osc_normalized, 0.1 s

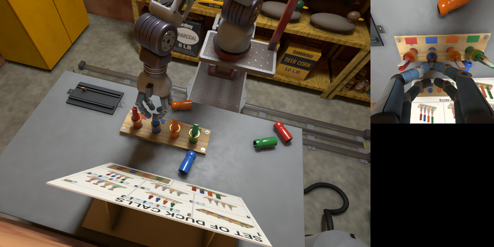R 814 -188 1000, 19 -1 -98, 0 100 -1, 5, tips 18 -11 145, 18 9 145, -18 10 145, -18 -10 145. Camera 1188 -26 1583, -52 -8 -85, -26 96 6

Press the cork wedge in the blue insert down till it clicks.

[-0.079, -0.001, -0.002, 0.000, 0.007, 0.002, 0.95, 0.000, 0.000, 0.000, 0.000, -0.010, -0.001, 0.000, -0.010, -0.002, 0.000, 0.010, -0.002]
